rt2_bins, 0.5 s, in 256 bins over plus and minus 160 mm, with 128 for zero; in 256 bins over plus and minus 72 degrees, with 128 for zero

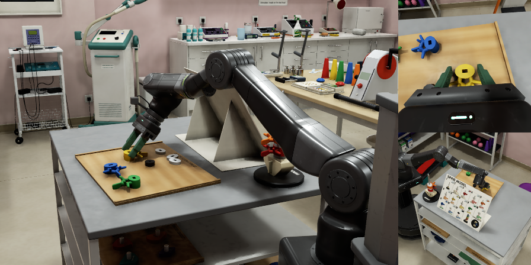R 655 503 37, -22 60 -77, 94 35 0, 60. Base. Camera -787 415 528, 95 -9 -29, -10 -100 0

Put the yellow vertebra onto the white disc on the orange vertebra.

0 128 129 126 128 128 128 208 128 128 128
